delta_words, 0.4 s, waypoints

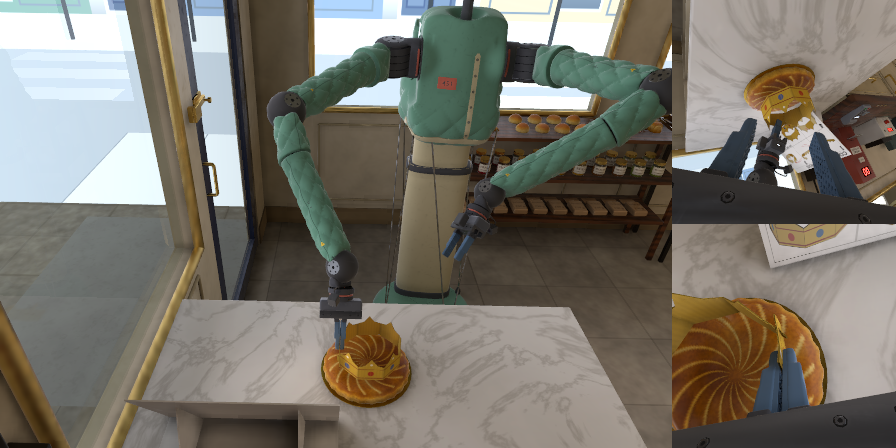R 24 988 924, -2 84 -54, -100 0 3, 1. L 345 839 1131, -52 67 -53, 29 -44 -85, 55. Base. Camera 1083, 1 55 84, 100 -1 0

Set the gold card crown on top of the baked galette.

R left 3 down 4 near 5 cw 1 close 1 L away 1 B500500500
